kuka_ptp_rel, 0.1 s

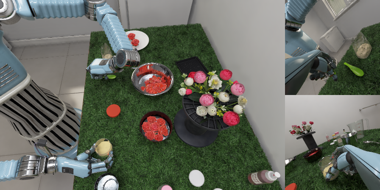R joints 35 31 -50 87 -138 13 -114, 554 86 34, -17 85 -50, 98 20 0, 58, tips 16 53 128, 26 129 127, 6 127 128, -10 65 58, -22 63 51. L joints 46 73 -51 91 115 -112 -132, 320 328 99, -1 0 -100, 95 32 -1, 28, tips 16 -67 126, 25 -111 127, 7 -111 127, -10 -63 72, -21 -61 63. Torso joints 364. Camera 793 73 701, -35 41 -84, 77 63 -2

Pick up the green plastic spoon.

R: PTP_REL {A1 0.03, A2 0.01, A3 -0.06, A4 -0.06, A5 0.06, A6 -0.07, A7 -0.01}
R: GRIP(43.2)
L: PTP_REL {A1 1.65, A2 0.59, A3 -3.24, A4 1.98, A5 -0.81, A6 0.08, A7 -2.13}
L: GRIP(27.8)
